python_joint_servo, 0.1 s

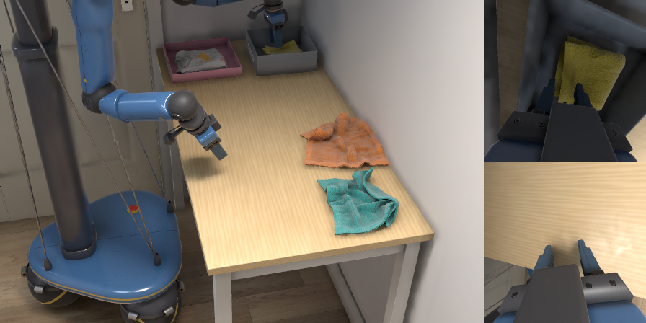R joints 47 -14 125 33 -106 -51, 348 -334 80, 41 32 -85, 30 -93 -21, 50. L joints 11 41 52 1 -87 -4, 677 325 57, 10 0 -99, 11 -99 1, 39. Torso joints 667. Base. Camera 147 -1751 1093, 15 79 -60, 98 -19 0
right.servo_j([0.820, -0.237, 2.180, 0.567, -1.847, -0.893])
right.gripper.move(0.050)
left.servo_j([0.188, 0.713, 0.905, 0.019, -1.517, -0.074])
left.gripper.move(0.039)
torso.move(0.667)
base.move(0.000, 0.000, 0.000)

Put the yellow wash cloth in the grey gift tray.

left.servo_j([0.187, 0.726, 0.827, 0.017, -1.453, -0.067])
